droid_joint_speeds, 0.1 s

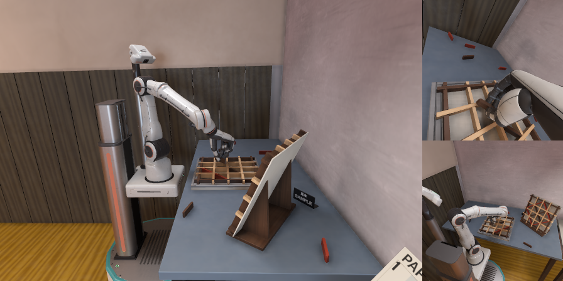R joints 34 -14 130 24 78 -121, 426 -56 81, 2 10 -100, 70 71 8, 5, tips 21 54 176, 34 80 178, 9 80 177, -14 60 80, -31 60 73. Torso joints 350. Base. Camera 428 -1278 554, -4 96 -29, 100 3 -3

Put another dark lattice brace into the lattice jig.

[0.02, 0.03, -0.01, 0.00, 0.00, -0.03, 1.00, 0.000, 0.000, 0.000, 0.000, 0.000, 0.000, 0.000, 0.000, 0.000, 0.000, 0.000, 0.000, 0.000, 0.000, 0.000, 0.000, 0.000, 0.000, 0.00]
